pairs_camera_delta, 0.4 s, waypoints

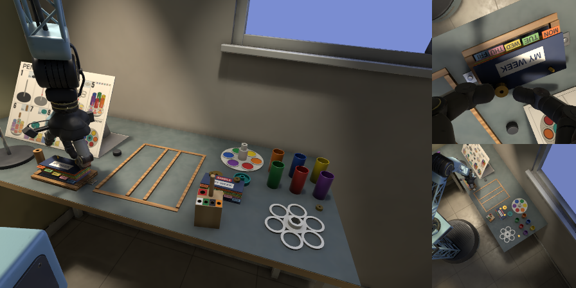R -428 51 683, -17 82 55, -76 -46 46, 24, tips 0 -25 158, 30 124 157, 0 22 160, -30 121 161. Camera 1268, 9 -87 -48

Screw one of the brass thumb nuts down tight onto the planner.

position x=+0 y=+4 z=+0 rotation rx=+3.9 ry=-41.2 rz=-23.9 grip=+1 thumb thumb_x=+0 thumb_y=-1 thumb_z=+0 index index_x=+0 index_y=+0 index_z=+0 middle middle_x=+0 middle_y=+0 middle_z=+0 ring ring_x=+0 ring_y=+4 ring_z=-4
